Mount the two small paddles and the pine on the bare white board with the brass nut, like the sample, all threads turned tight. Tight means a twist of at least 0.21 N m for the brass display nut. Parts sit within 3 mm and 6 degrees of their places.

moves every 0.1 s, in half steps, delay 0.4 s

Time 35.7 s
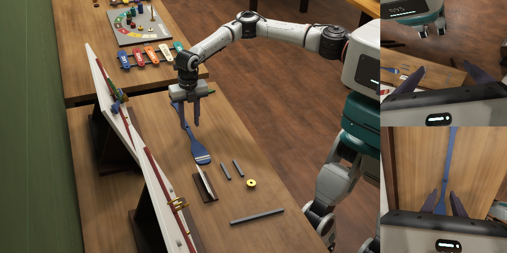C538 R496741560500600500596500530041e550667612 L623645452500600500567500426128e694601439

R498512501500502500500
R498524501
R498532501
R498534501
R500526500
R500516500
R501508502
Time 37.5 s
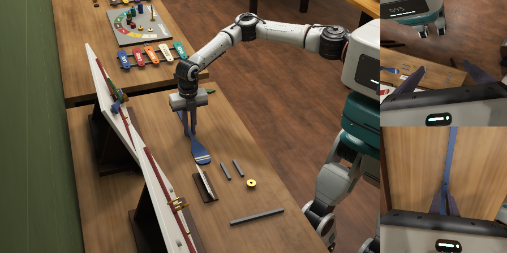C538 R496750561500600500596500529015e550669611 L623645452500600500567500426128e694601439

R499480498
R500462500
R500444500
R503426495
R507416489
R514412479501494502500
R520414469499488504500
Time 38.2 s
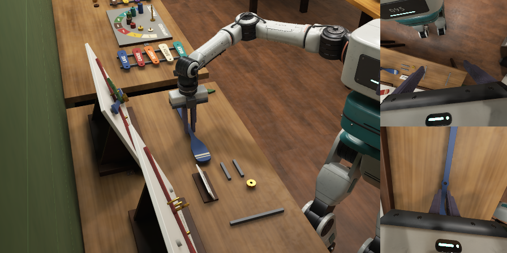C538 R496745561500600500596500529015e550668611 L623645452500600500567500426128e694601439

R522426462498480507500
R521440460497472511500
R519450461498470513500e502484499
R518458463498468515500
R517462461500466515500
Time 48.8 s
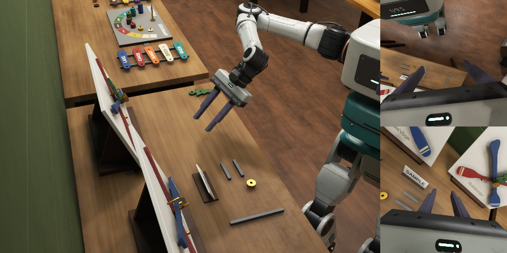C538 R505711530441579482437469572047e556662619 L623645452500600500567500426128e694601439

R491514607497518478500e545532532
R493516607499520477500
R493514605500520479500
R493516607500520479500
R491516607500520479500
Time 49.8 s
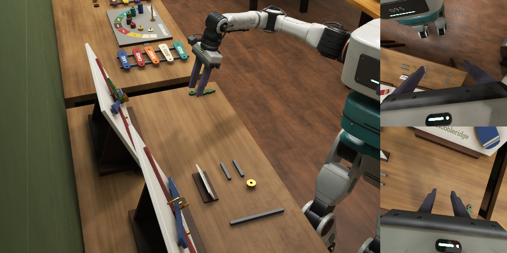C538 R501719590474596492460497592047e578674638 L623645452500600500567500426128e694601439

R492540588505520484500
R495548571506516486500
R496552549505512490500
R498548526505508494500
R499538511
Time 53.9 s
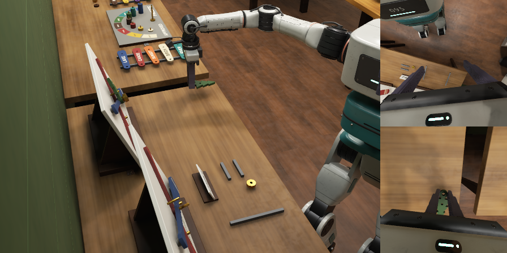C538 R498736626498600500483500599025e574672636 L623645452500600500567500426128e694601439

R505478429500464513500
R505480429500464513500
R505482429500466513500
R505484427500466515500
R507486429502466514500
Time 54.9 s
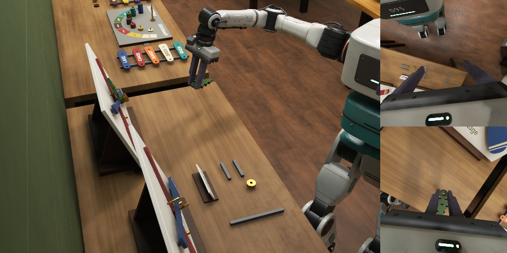C538 R501719591476597494429487570025e577674637 L623645452500600500567500426128e694601439

R507488429507466515500
R507488427509468516500
R507488427509468516500
R507490427509468516500
R505490427510468518500
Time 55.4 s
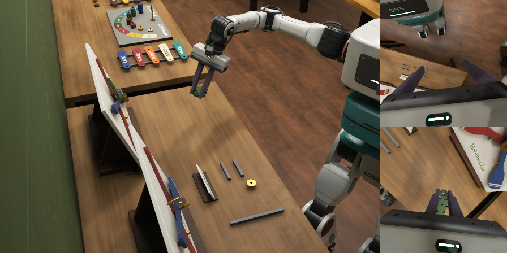C538 R503716571464593490414471542025e572671634 L623645452500600500567500426128e694600439

R505490429512468517500
R507490427514470517500
R507490427514470517500
R507490429514470517500
R505490429514470517500
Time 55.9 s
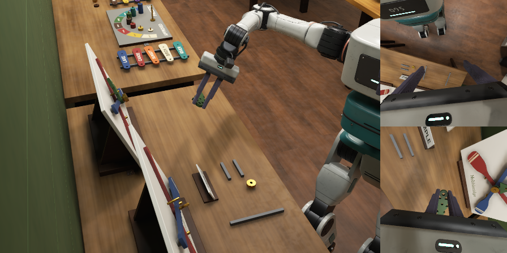C538 R505713552454588487412456514025e565667629 L623645452500600500567500426128e694600439

R505490427516472518500
R505492427516472518500e463474442
R507490427516472518500e467472441
R505488427517472520500e470474436
R505490427519474519500
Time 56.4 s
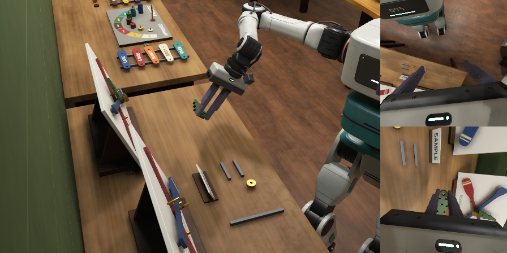C538 R507710530443581483422441479025e552660614 L623645452500600500567500426128e694600439

R505492427519474519500
R505492429520474519500
R505490429520476519500
R505492427520476519500
R504492425521476521500
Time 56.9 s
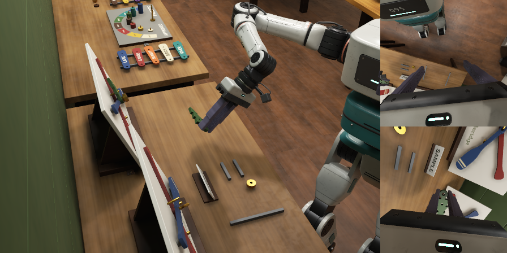C538 R508707510434572480443434450025e544653595 L623645452500600500567500426128e694601439

R505490427521478521500e498478419
R505490427521478521500
R502490426521478521500
R503494428523478520500
R503492428525480520500
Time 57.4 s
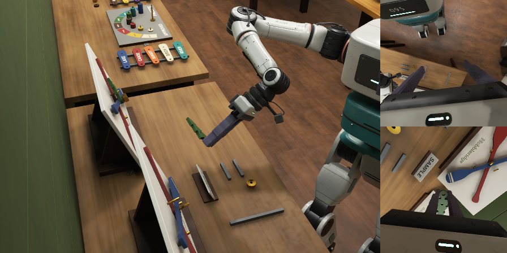C538 R510705489426563478470439426025e541648573 L623645452500600500567500426128e694601439

R501492429525482521500
R500494427524482522500
R498494427524480522500
R497494428525482521500
R492494427525484521500
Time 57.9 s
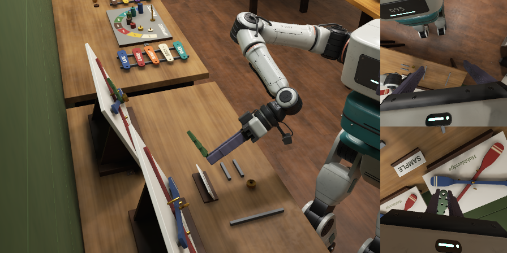C538 R510703469418553476497455411025e544645551 L623645452500600500567500426128e694601439

R487498431527484521500
R480502435525486520500
R473506446520488517500
R466510458516490512500
R465510473509494508500
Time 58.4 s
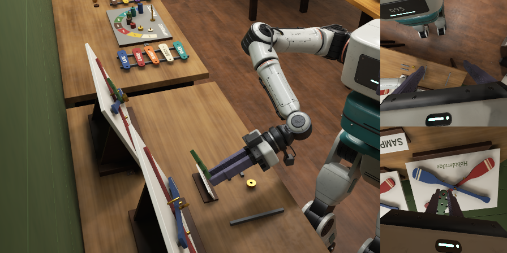C538 R509701448413541474519480404025e552646532 L623645452500600500567500426128e694601439

R468512485503498503500
R475510493
R484506496
R493504498500500500500
hold
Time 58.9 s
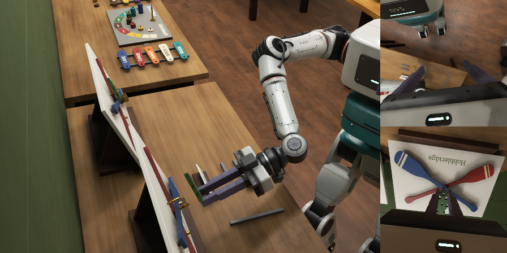C538 R501703436410534473528498404025e556651523 L623645452500600500567500426128e694601439

hold
hold
hold
hold
hold
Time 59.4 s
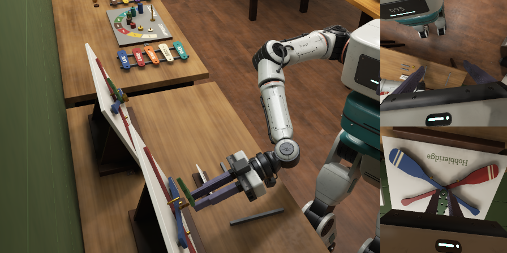C538 R498705435410534473528499404025e556653523 L623645452500600500567500426128e694601439

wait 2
R498500501
R494500500503500501500
R491502499
R492504496
R492504496
R493504498
R491504499
R491504499
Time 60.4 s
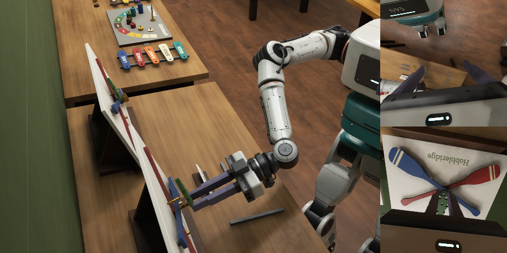C538 R496705435410534473528500404025e557653523 L623645452500600500567500426128e694601439

R491504497
R491504497
R491502499
R493502498
R492504496
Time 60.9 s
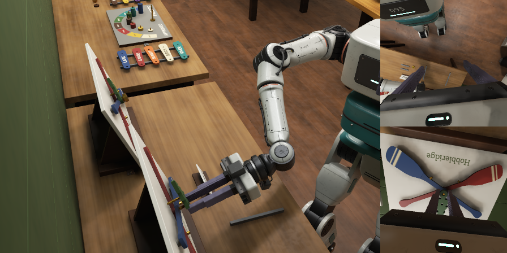C538 R494706434410534473528500404025e557655522 L623645452500600500567500426128e694601439

R491504497
R491504499
R493504498
R493502498500500500513
hold
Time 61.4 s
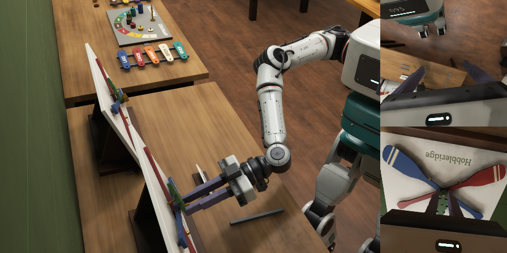C538 R491707434410534473528500404025e557656521 L623645452500600500567500426128e694601439

hold
hold
hold
hold
R509496501
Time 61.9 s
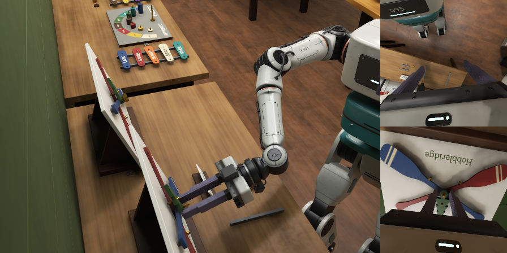C538 R490707433410534473528500404038e557657521 L623645452500600500567500426128e694601439

R518492505
R533486511
R547482517501500497505
R560480523506500492500
R566484530510498486508
R566492538514496479500
R562500546516496472500
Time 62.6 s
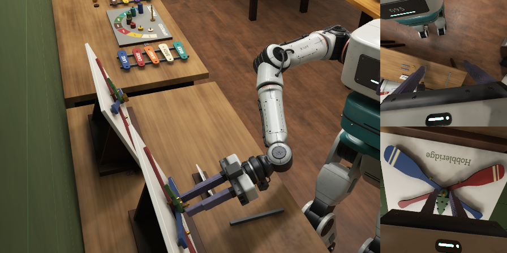C538 R496705435410534473529500404038e556652523 L623645452500600500567500426128e694601439

R558508551518496469500
R553516555520496469500
R548520561520494469500
R545522564519494467503
R543524564519492467500
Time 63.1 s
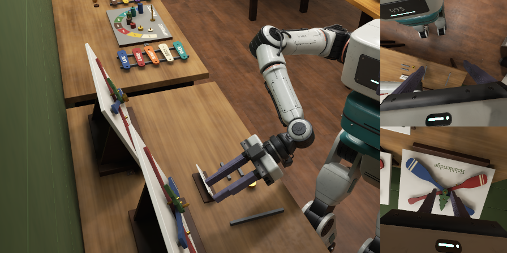C538 R513703445419553475532505406046e553642533 L623645452500600500567500426128e694601439

R541526565517492467500
R539528565517492466500
R539530565517492466500e484502551
R539532565515490466500
R538534563515490466500
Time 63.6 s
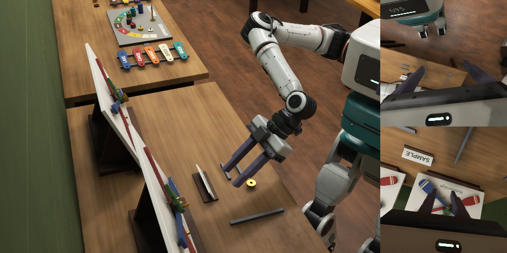C538 R526708462440578482541511410046e547639547 L623645452500600500567500426128e694601439

R537538560515490466500
R534544556515490468500
R530550549513490469500
R528554542511490469500
R520556530509492474500
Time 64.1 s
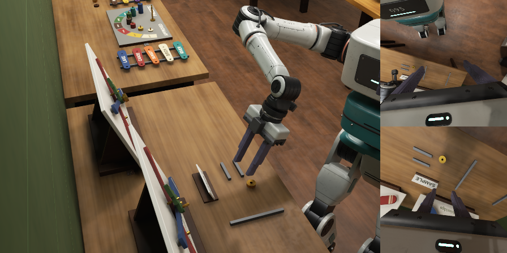C538 R537717480469594490553509416049e543643561 L623645452500600500567500426128e694601439

R512554517506494479500
R507548508505498488500
R503538503503500495500
R500526500
R500516500e500500500
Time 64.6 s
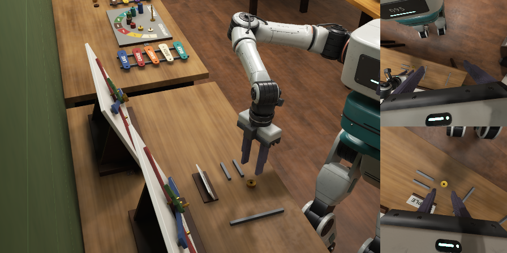C538 R544731492496600499562501421049e540652566 L623645452500600500567500426128e694601439

R500508500
hold
hold
hold
hold
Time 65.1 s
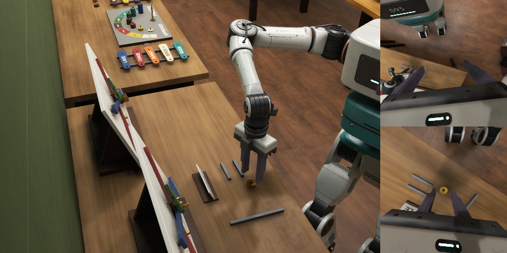C538 R544740493500600500562500422049e540654565 L623645452500600500567500426128e694601439

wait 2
R500512500
R500524500
R500532500
R500534500
R500528500498500501500
R501518502
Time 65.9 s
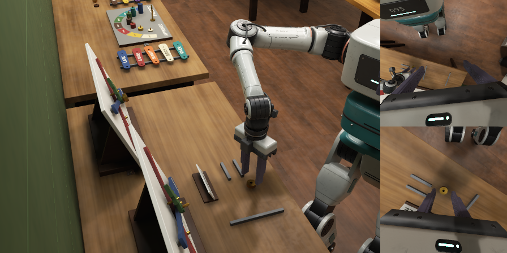C538 R544742492500600500562500422049e540656565 L623645452500600500567500426128e694601439

R499508503
hold
R499500498
R499500498500500500460
R500500500500500500460
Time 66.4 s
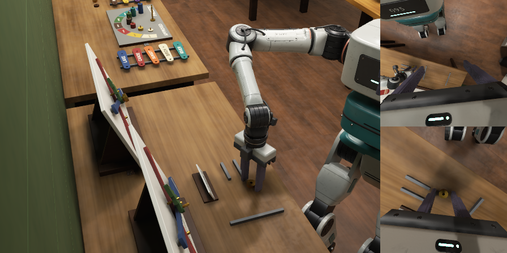C538 R544748493500600500562500422049e539659564 L623645452500600500567500426128e694601439

R500500500500500500460
hold
R500500500500500500461
hold
hold
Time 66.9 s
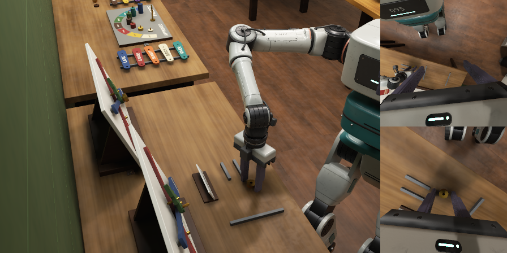C538 R544749493500600500562500422039e539659564 L623645452500600500567500426128e694601439

hold
R500490500
R500480500
R500462500
R500448500501498502500
R499434496499496504500
R496426493497496509500e506460506
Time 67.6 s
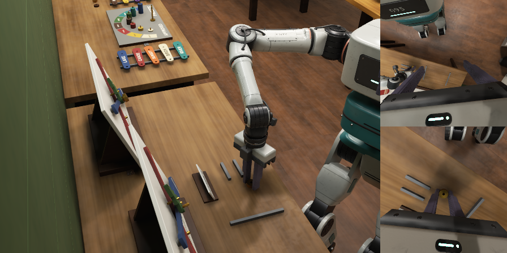C538 R544747492500600499562500422029e539658565 L623645452500600500567500426128e694601439

R489428485495492518500e508456500
R484436476495488525500e509462489
R479444465494488529500e511466480
R476450455493488531500
R471458448495486531500
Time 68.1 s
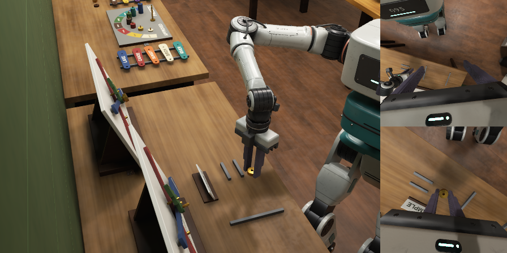C538 R544732492496600498564501423029e540651567 L623645452500600500567500426128e694601439

R470464444495486533500
R470466442495486533500
R470468442495486533500
R467470441495488533500
R467472439498488534500
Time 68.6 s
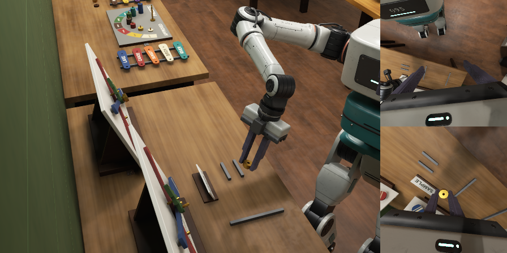C538 R537716480467594490571518432029e544641558 L623645452500600500567500426128e693601439

R467474439498488534500
R465474442498490534500
R463476442500490534500
R461480443500490534500
R459482443500490534500
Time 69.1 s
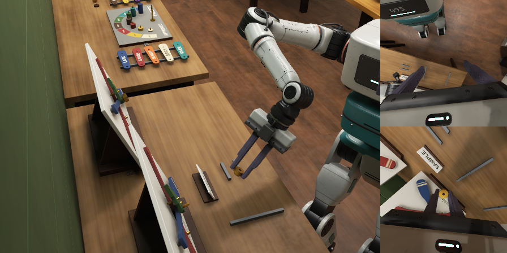C538 R528708463441579482570539440029e549638544 L623645452500600500567500426128e693601439

R456484447502490535500
R452490452502492535500
R450496459502494533500
R450502467502494527500
R451508476501496518500
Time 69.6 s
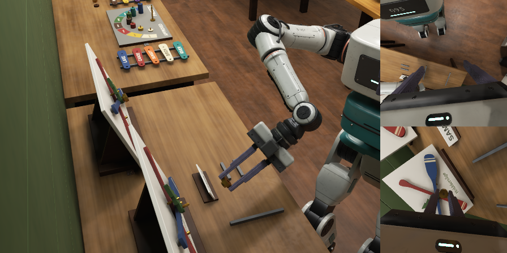C538 R517702447421556476559560446029e555639531 L623645452500600500567500426128e694601439

R457510484501498510500
R466512492499498504500
R477508494
R484506496
hold
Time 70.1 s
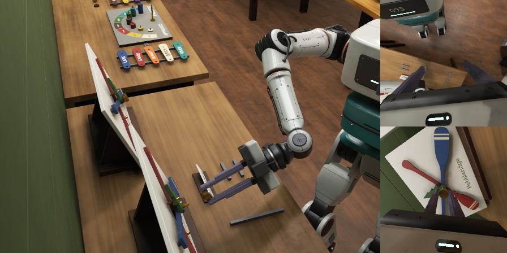C538 R505702438411536473545574450029e558645524 L623645452500600500567500426128e694601439

hold
hold
hold
hold
hold
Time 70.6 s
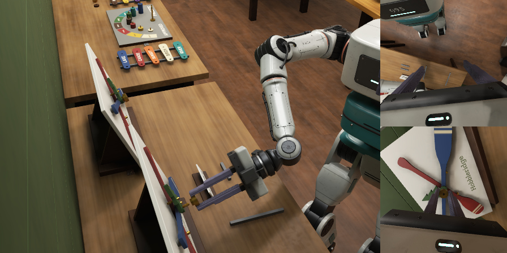C538 R499704436410534472544574450029e558649523 L623645452500600500567500426128e694601439

hold
R498500501
R496502499501502502500
R491504499
R493504498
R493504498
R491504499
R491502497
R491502497
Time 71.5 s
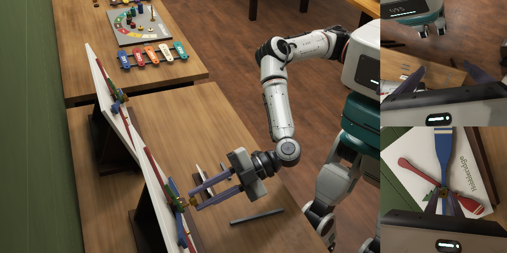C538 R498704436410534473543575450029e558650522 L623645452500600500567500426128e694601439

R493502498
R493504498
R493502498
hold
hold
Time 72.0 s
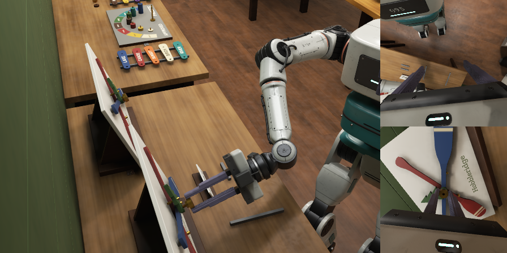C538 R495705435410534473543575450029e558651521 L623645452500600500567500426128e694601439

R498500501461516489500
R498500501421530476500
R498500501410534473500
R498500501408534472500
R498500501408534472500
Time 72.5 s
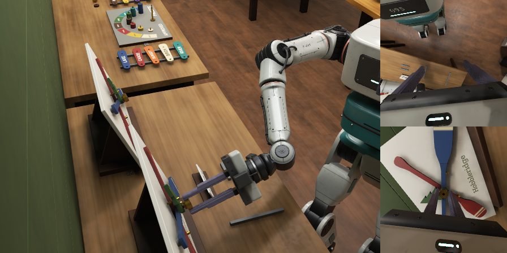C538 R495705435410534473543567439029e558652522 L623645452500600500567500426128e694601439

R498500501410534471500
R498500501410534471500
R498500501408534472500e496508501
R498500501408534472500e499496498
R498500501410534471500e498500501
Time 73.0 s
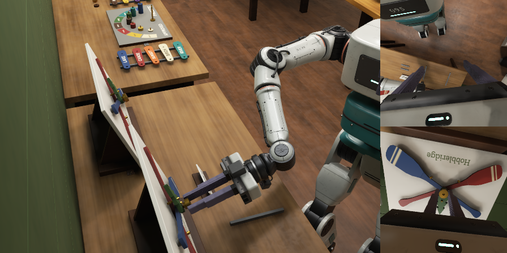C538 R495705435410534473523483404029e554660525 L623645452500600500567500426128e694601439

R498500501410534471500e498502501
R498500501408536472500e501498497
R498500501408536472500e501496497
R498500501410534471500e498502501
R498500501410534471500e499500498
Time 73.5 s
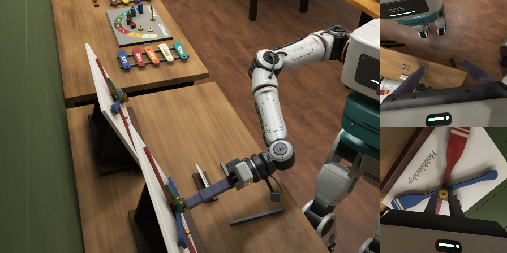C538 R494705435410534472482414453029e553661525 L623645452500600500567500426128e694601439

R498500501410536471500e501500497
R500500500410536471500e500504500
R500500500408534472500e498502501
R500500500408534472500e499498503
R500500500410534471500e499502498
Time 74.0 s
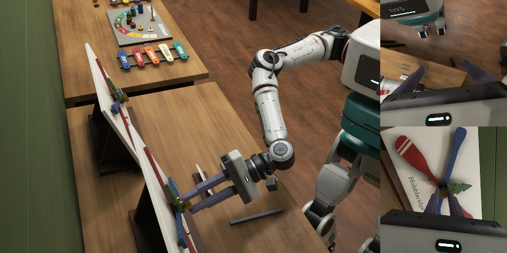C538 R494705435410534472457421543029e554661525 L623645452500600500567500426128e694601439

R500500500410534471500e499502498
R500500500408534472500e500496500
R500500500408534474500e500500500
R500500500410534473500e500502500
R500500500408534472500
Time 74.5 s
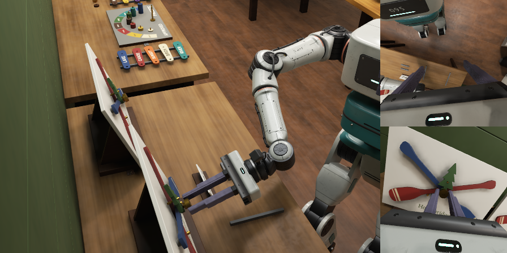C538 R494706435410534472469497595029e553661525 L623645452500600500567500426128e694600439

R500500500412532473510
R500500500435524480500
R500500500467512489500
R500500500523492507500e503486497 Le500502500
R500502500572472524500
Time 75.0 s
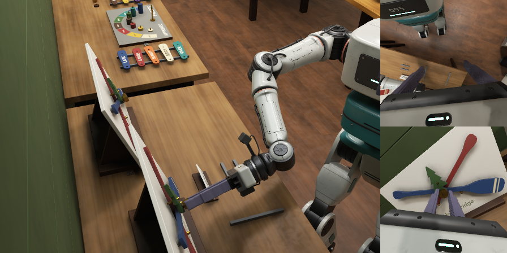C538 R494706435410534472508576565029e553665526 L623645452500600500567500426128e694600439

R501498497594464527500
R502500499599464528500
R500500500597464529500e512466490
R500502500597462529500
R500500500597462529500
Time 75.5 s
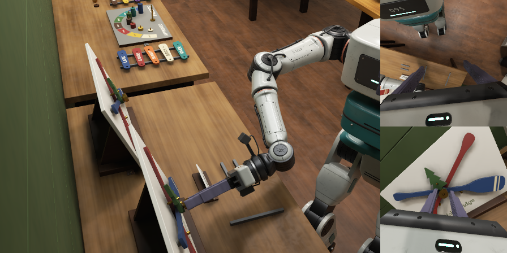C538 R494705434410534472493552585039e554661525 L623645452500600500567500426128e694601439

R500500500599464528500
R500500500599464528500e519470486
R500500500597464529500e512480492
R500500500597462529500e505490496
R501500502599462528500e501496497
